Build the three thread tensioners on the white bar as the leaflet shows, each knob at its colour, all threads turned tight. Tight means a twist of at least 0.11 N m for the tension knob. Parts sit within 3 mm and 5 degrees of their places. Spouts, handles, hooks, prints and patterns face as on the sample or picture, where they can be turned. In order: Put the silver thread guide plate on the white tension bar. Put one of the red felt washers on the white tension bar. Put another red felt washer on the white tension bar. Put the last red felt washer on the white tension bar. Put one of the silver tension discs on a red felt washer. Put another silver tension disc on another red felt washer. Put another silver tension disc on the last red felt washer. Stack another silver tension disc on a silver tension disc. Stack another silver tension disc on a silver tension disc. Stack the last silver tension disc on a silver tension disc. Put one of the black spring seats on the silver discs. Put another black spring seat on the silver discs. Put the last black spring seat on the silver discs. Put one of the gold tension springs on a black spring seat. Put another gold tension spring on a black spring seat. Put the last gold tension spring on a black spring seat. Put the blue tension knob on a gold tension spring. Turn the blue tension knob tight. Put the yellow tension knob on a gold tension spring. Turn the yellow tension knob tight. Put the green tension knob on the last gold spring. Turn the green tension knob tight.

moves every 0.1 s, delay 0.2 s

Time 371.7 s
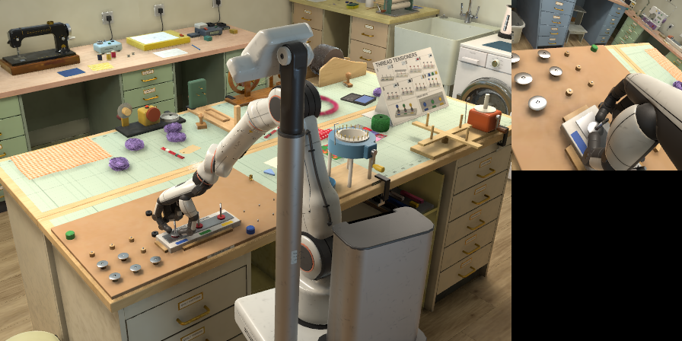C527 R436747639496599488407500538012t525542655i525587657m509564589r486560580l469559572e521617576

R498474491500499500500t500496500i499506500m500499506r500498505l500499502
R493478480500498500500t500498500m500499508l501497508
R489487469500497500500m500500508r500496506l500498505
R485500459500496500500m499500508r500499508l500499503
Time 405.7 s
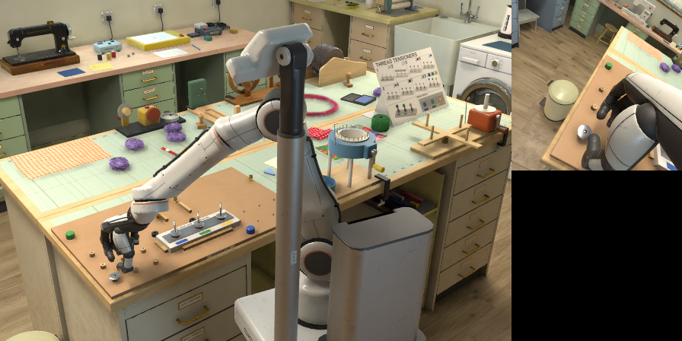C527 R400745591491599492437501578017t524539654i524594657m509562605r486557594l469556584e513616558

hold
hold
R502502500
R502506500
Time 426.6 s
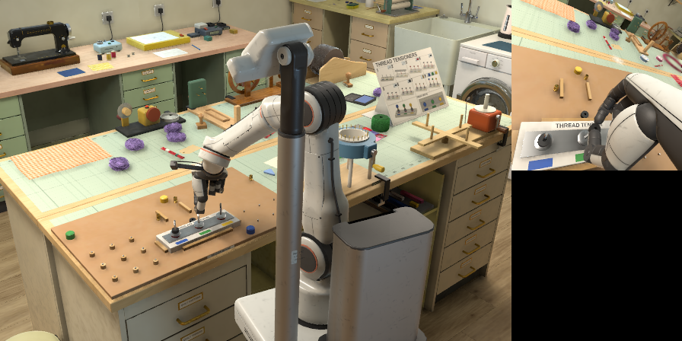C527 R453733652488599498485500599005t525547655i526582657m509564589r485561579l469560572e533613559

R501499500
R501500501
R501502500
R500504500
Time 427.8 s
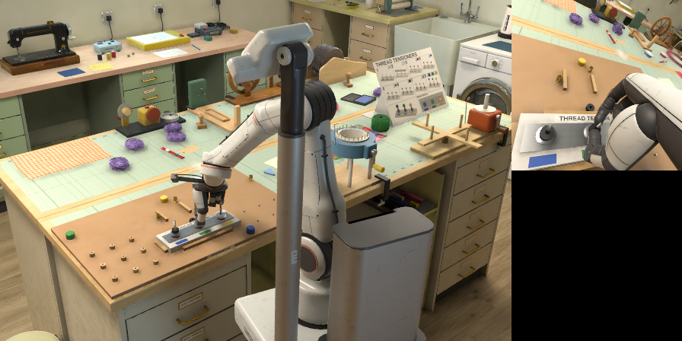C527 R453743652488599498486501599005t525547655i526583657m509564589r485561579l469560572e528614564

hold
hold
Rt500505498i501495498
R501498500t500499500i500499500
R501493500i500501500
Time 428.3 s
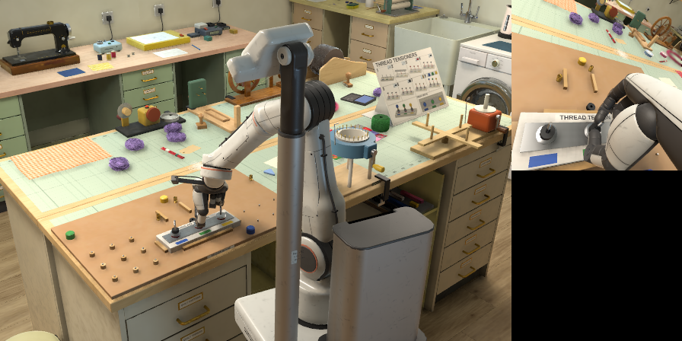C527 R453744652488599498486500599005t525547655i526583657m509564589r485561579l469560572e527614565

R501488499t500498500i500502500
R500480500500497500500t500497500i500503500
R500475502500494500500t500495500i499507500m500498507r500498506l501498505
R500478503500490500500t500498500i499506499m500499508r500498505l500498504
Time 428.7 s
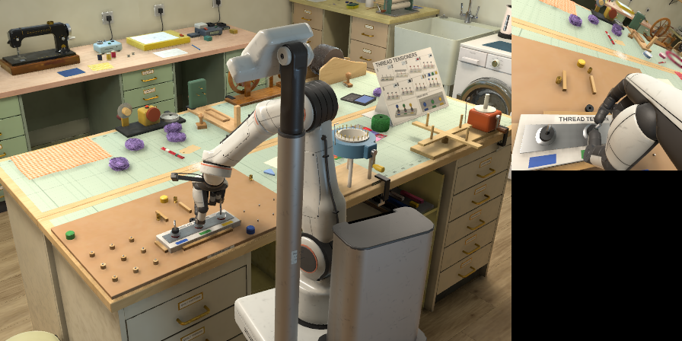C527 R453741652488599498485500599007t524546655i526584657m509564589r485561579l469560572e529614563

R500484503499487500500m500500509r500498509l501497508
R499489505500486500500m500500508l500499505
R499493505500487500500m500499507r500499507l500500504
R500496503500488500500m500500503r500499504l501500502
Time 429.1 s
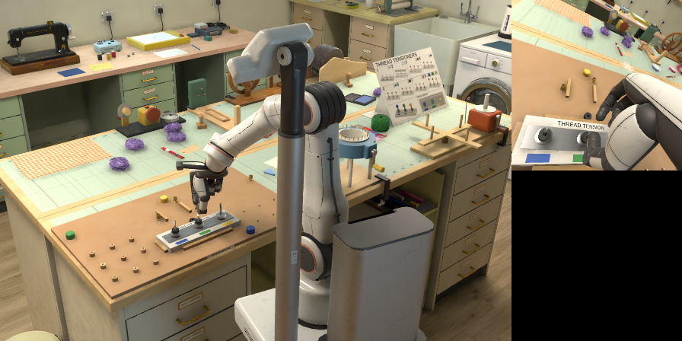C527 R452732653489599496470501595012t524543655i525590657m509563599r486558588l469556579e533613560

R500497503500488501500m500500502r500500503l501500502
R499498504500488501500r500500502l501500502
R500499504500488500500r500500501l501500502
R500499503500487500500l501499501
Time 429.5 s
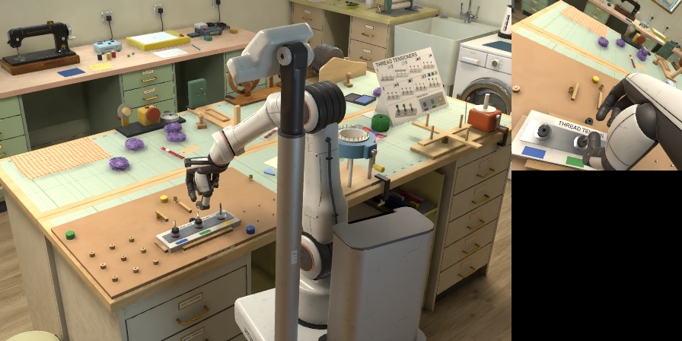C527 R452731655489599494454501589012t524543655i525591657m509562604r486557593l469556582e533613561

R499499503500486501500l501499501
R499499504500485501500i500499500
R498500505500483500500
R498499505500482500500
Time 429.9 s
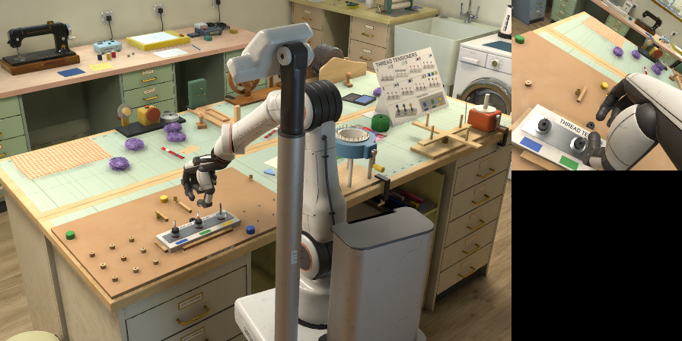C527 R451731657491599492436501577012t524543655i525591657m509562605r486557594l470555584e531613564

R498500505500481501500
R499501506500481501500
R499504505500481500500
R498506505499481500500
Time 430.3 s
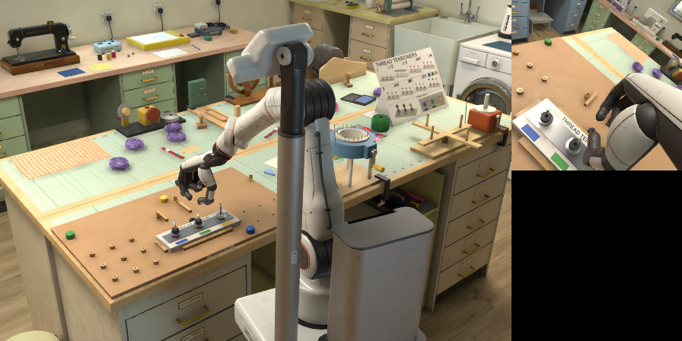C527 R450731659493599490417500556011t524543655i525590657m509562605r486557594l470555584e529615571

R498507505499480500500
R499507505500481501500
R499507505500481501500
R498507505500481500500
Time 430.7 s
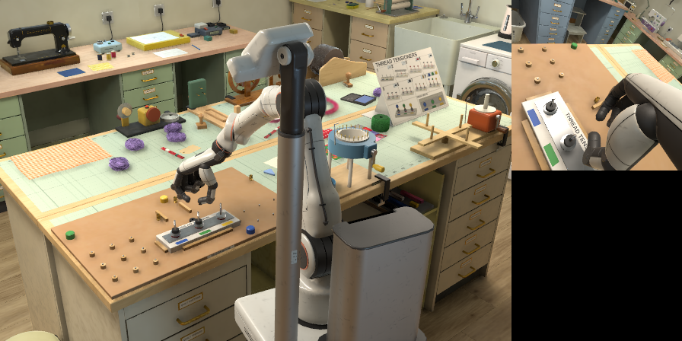C527 R449733662497599488404501530011t524543655i525590657m509562605r486557594l470555584e525618581

R498507505499481500500
R498507505499481500500
R499507505500481500500
R498507504500481500500
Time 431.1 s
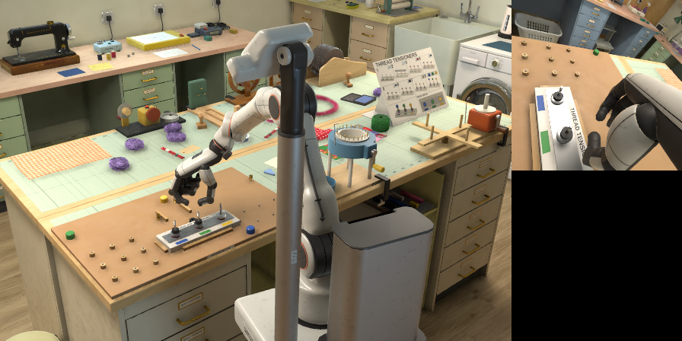C527 R448737664500599488400500501011t524543655i525590657m509562605r486557594l470555584e521623592

R498507504500481500500
R498507505499481500500
R498507505499481500500
R498507505500481500500
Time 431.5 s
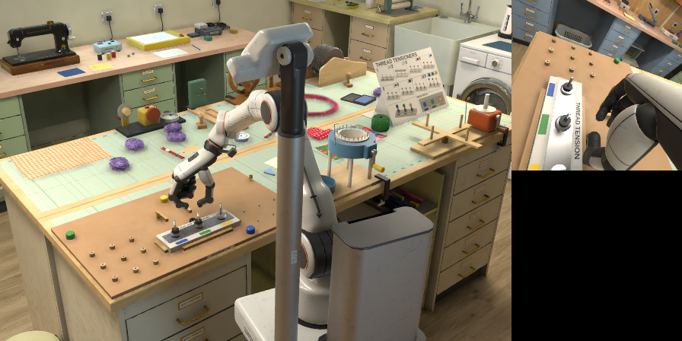C527 R447740666504599489404500472011t524543655i525590657m509562605r486557594l470555584e516631602

R498508504500483500500
R498511503499485500500
R499512502499489500500
R500510501500494500500
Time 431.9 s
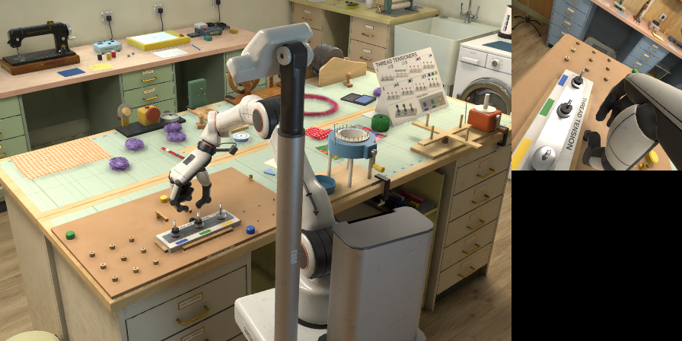C527 R446743668506599490414500449011t524543655i525590657m509562605r486557594l470555584e511639610

R501505500
R501501499
R501500499500500500500
hold
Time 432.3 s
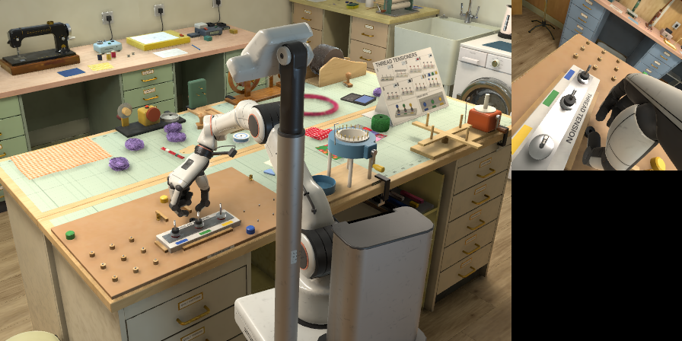C527 R446748669507599490420499440011t524543655i525590657m509562605r486557594l470555584e508644614

hold
R501501499
R501505499
R501510499
R501513499
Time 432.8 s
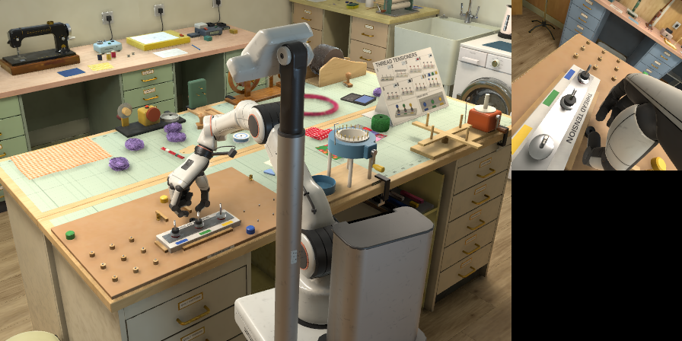C527 R446748669507599490420499439011t524543655i525590657m509562605r486557594l470555584e508644614

R501511499
R501506500
hold
hold
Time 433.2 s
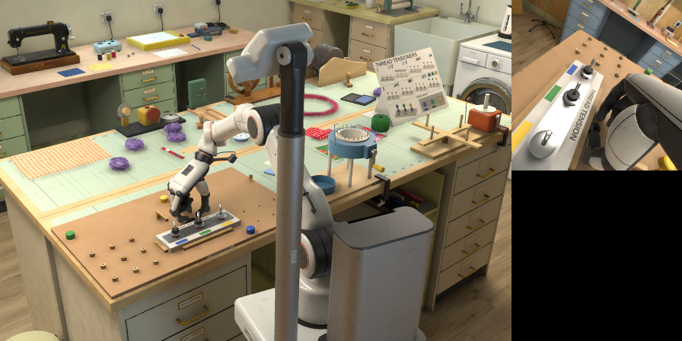C527 R446753669507599489420499439011t524543655i525590657m509562605r486557594l470555584e507646615

R501499499t500501500i500499500
Rt500505500i500495500
hold
Ri501495500
Rt500503500i501495500
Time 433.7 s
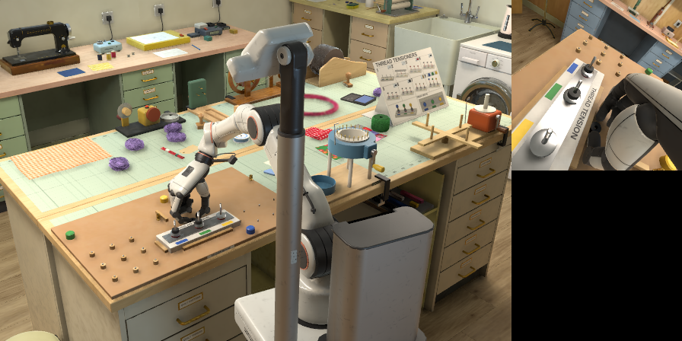C527 R446754669507599490420499440009t524545655i525589657m509562605r486557594l470555584e507646616

Ri501495500
Rt500499499i500499499
Rt501503497i501496497m500500498r500500497l500501498
Rt501507496i501493496m500500495r500500496l501500496
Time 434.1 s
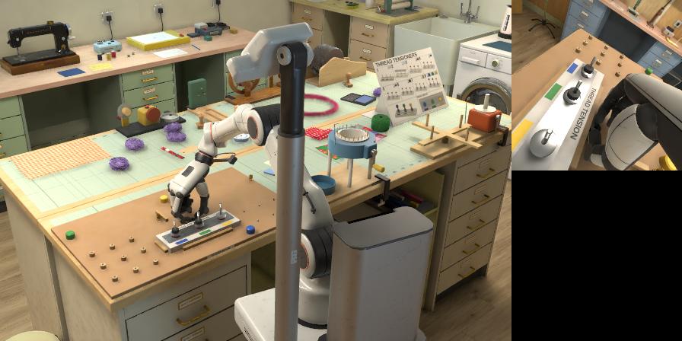C527 R446754669507599490420499440003t524548656i526584657m509562605r486557594l470555584e507646615

Rt501509496i501492496r500500496l501501496
Rt501511496i501491496m500500495r500500496l501501496
R501497499m500500496r500500496l501501496
R501493499m500500496r500501496l500501497
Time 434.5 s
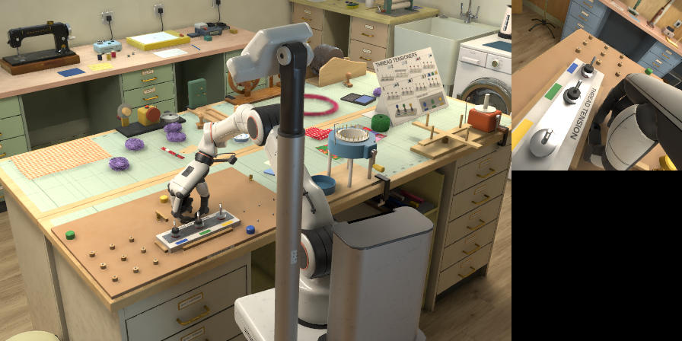C527 R446754669507599490420499440004t524547655i526583656m509562600r486557590l470556581e507646616

R502484499500501500500m500500496r500501496l500501497
R505475499m500500496r500501496l500501497
R513467498500503500500m500500496r500501496l500501497
R522463497500506500500m500501496r500501497l500501497
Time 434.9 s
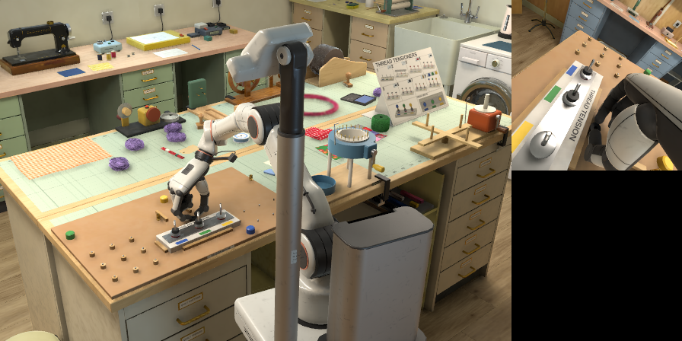C527 R446751669507599490420499440003t524548655i525583657m509562595r486558585l470558576e508645615

R531464495500509500500
R538468494499511499500m500502498r499502498l500501499
R538479495499511499500
R533490496499510500500
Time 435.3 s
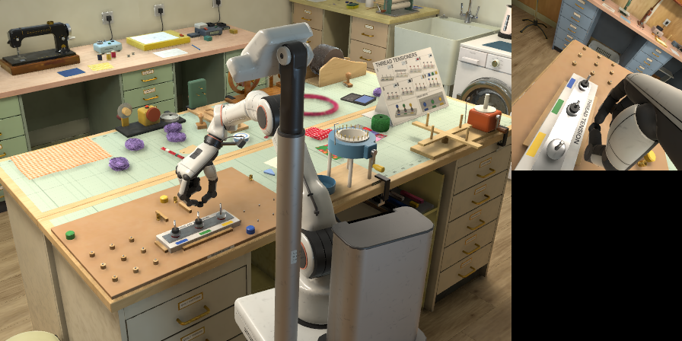C527 R452738668506599490416500445004t524548655i525583657m509563590r486559581l469559573e515635607

R522501496499506500500
R512506498500503499500
R506506498
hold
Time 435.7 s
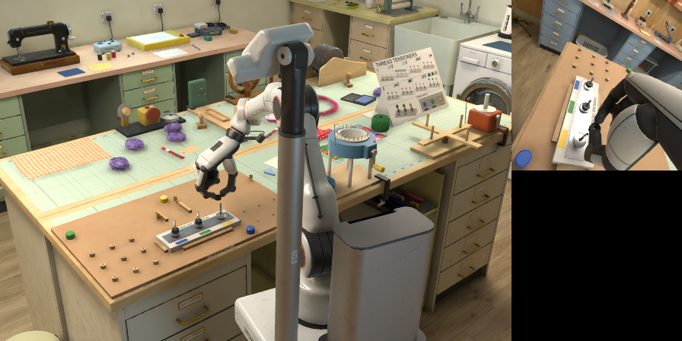C527 R468731666504599489409499460004t524548655i525583657m509564589r486560580l469560572e523628600

hold
hold
hold
hold
R500499499
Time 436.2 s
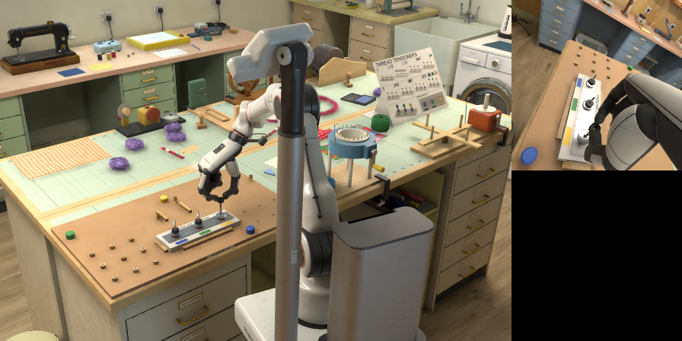C527 R469733666505599489408500460004t524548655i525583657m509564589r486560580l469560572e524627600

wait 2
R501500499
R501501499
R501503499
R501505499
R501509499
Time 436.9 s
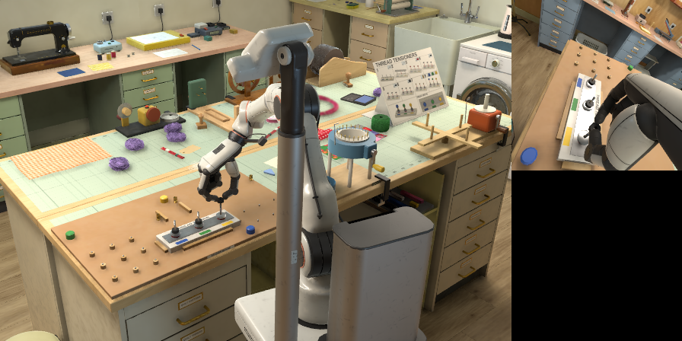C527 R469733666505599489408500460004t524548655i525583657m509564589r486560580l469560572e524627600

R501514499
R501519499
R501521499
R501515500
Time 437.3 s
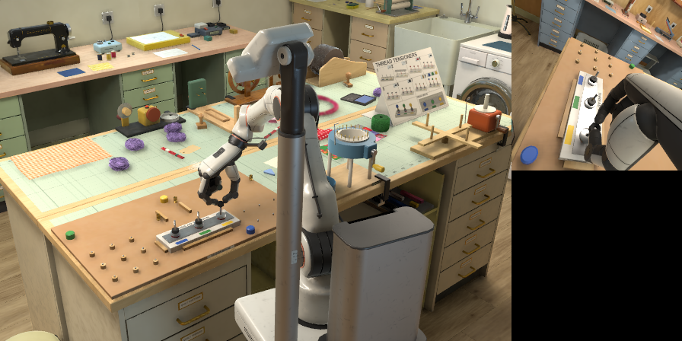C527 R469737666505599488408500460004t524548655i525583657m509564589r486560580l469560572e523628602

R501508499
R501502499
hold
hold
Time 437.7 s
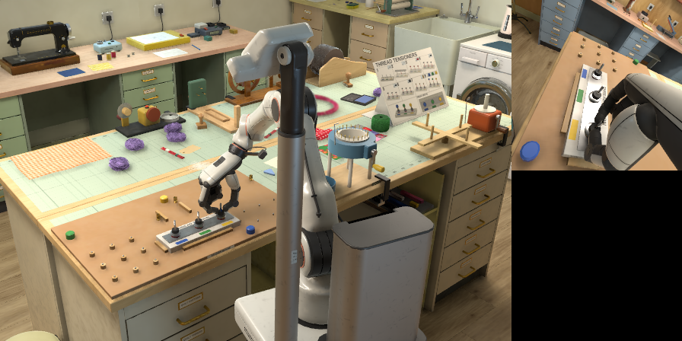C527 R469744665505599488408500460004t524548655i525583657m509564589r486560580l469560572e522630604

Rt501505498i501495498
R501497499t500499500i500499500
R501493499i500501500
R501487500500501500500t500498500i500502500
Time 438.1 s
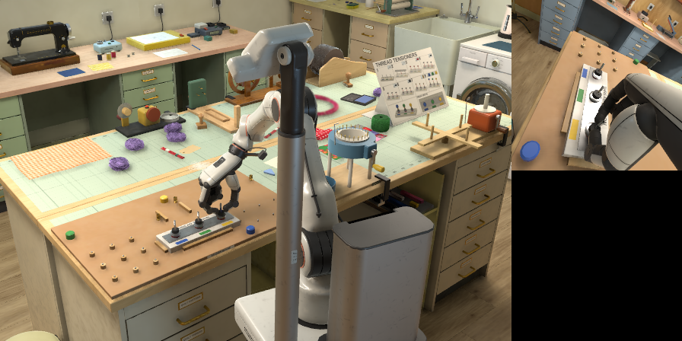C527 R469744665505599489408500460004t524548655i525583657m509564589r486560580l469560572e522630604

R502477504500502500500t500497500i500503500
R504470509500504500500t500497500i499505500m500498507r500500504l501497504
R507474518500509500500m500497510r500498505l500498504
R510484528499514500500m500498511r500498509l501497507
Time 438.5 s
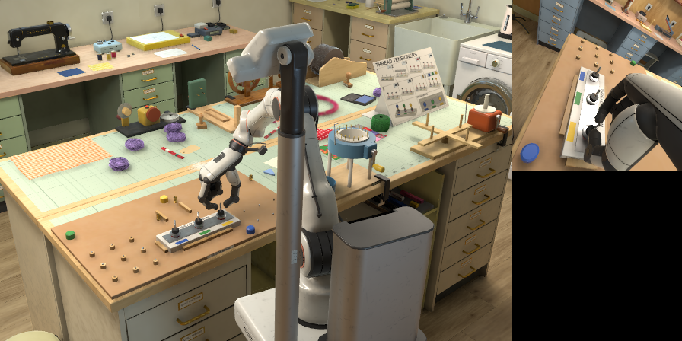C527 R469739666505599489408500462007t524546655i525585657m509564589r486560580l469560572e523629602

R512494535499517500500m499500508r500498507l501499504
R513501538500519500500m500500503r500500505
R514503540501520500500m500500503r500500503l500500502
R514503539501519500500m500500503r500500503l500500502
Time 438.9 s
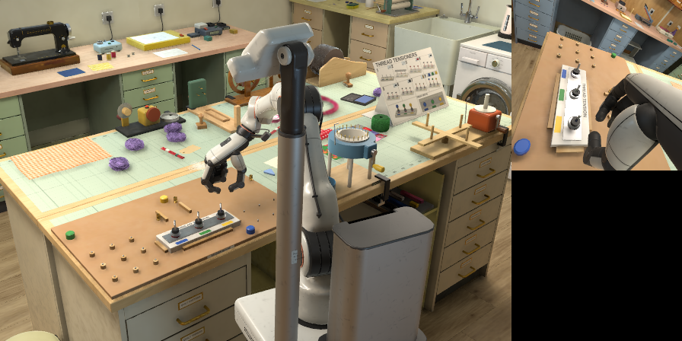C527 R472731675503599487403500476010t524544655i525589657m509561601r486558588l469556579e526629604

R514504538501519500500l500500502
R515505539502520500500r500500502l501500502
R514505539502519500500l501500502
R514505540502520500500l501500502
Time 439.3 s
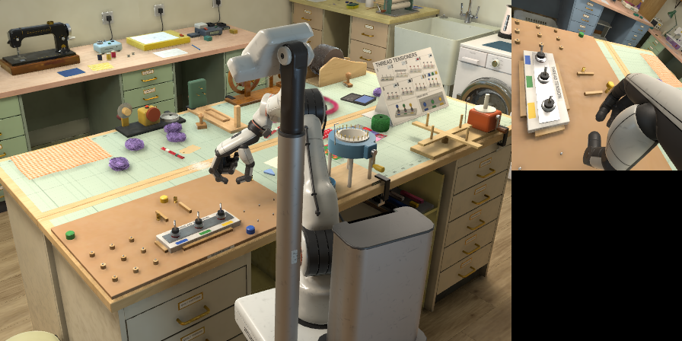C527 R479733695499599486400501509010t524544655i525590657m509561605r486557593l469556582e529634610

R513507539502520500500l501499502
R514508540502520500500
R513508539502519500500
R513509539502520500500
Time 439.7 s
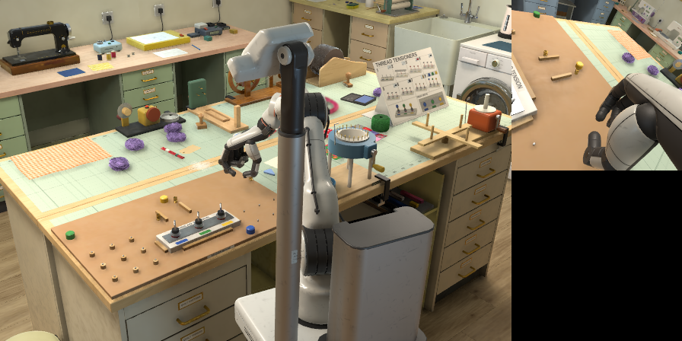C527 R484736712495599486407501537010t524544655i525590657m509561605r486558594l470556584e531638615

R513510539502520500500
R513511539502519500500
R512514535502517499500
R510517530502515499500
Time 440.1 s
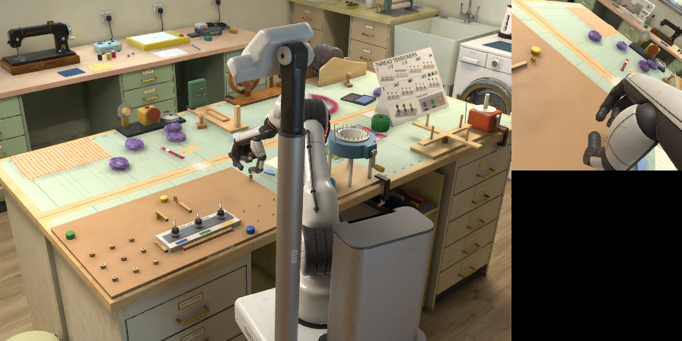C527 R489740729492599488422501563010t524544655i525590657m509561605r486557594l470555585e533645621

R506516518502510500500
R503513509502505500500
R501507503
hold
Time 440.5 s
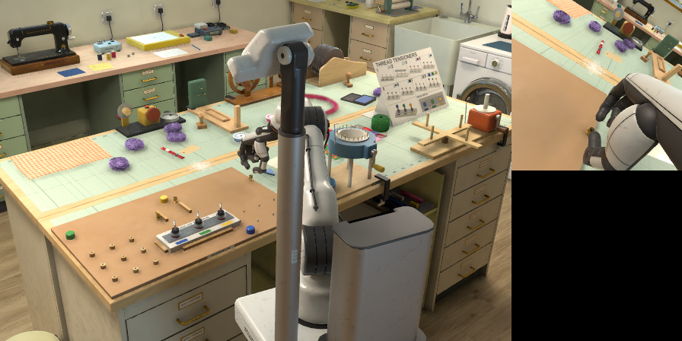C527 R494746742490599490437501577010t524544655i525590657m509561605r486557594l470555585e533652627

hold
hold
R499503498
R498507497
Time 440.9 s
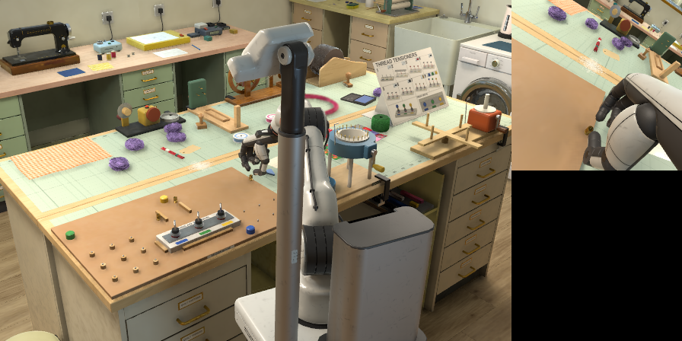C527 R494748743490599491438501578010t524544655i525590657m509561605r486557594l470555585e533652627

R498513496
R498515497
R499512498
R500506499
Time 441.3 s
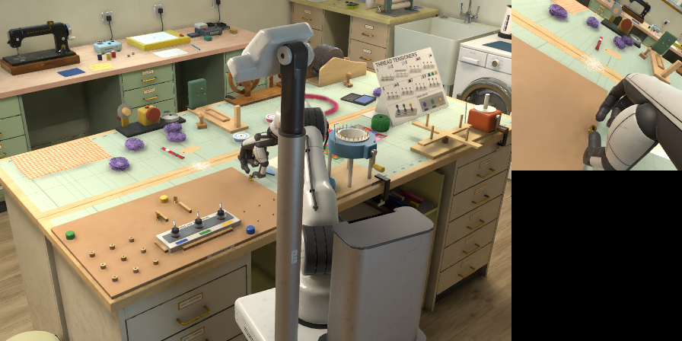C527 R493752742490599492438501578010t524544655i525590657m509561605r486557594l470555585e533653627

R501502499
hold
hold
hold
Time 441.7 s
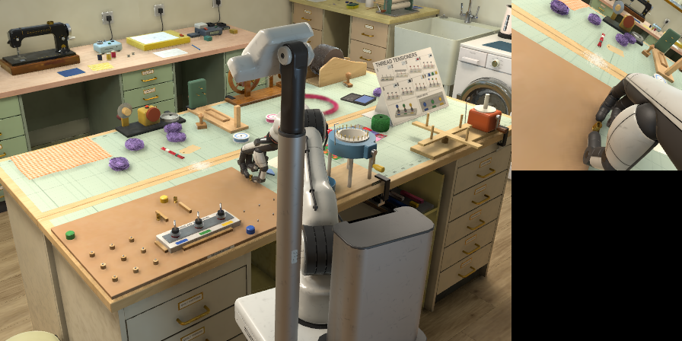C527 R493755742490599492438500578010t524544655i525590657m509561605r486557594l470555585e532654628

Rt501505500i501494500
hold
Ri501494499
Rt500503499i501494499
Ri500495500
